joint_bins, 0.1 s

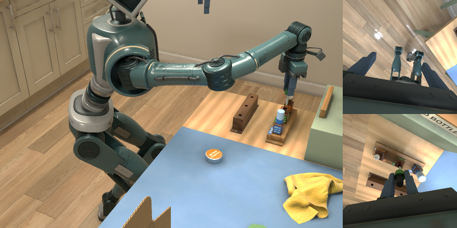R joints 104 37 -88 58 -86 105 -160, 578 -307 958, 0 0 -100, 4 -100 0, 23. L joints 151 37 -117 96 -43 99 -128, 377 177 1101, 0 0 -100, 0 -100 0, 110. Torso joints 249. Base. Camera -10 -1495 1687, 12 83 -55, 99 -15 0

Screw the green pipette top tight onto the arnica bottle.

126 129 128 130 128 126 129 0 128 128 128 128 128 128 128 255 128 128 128 128
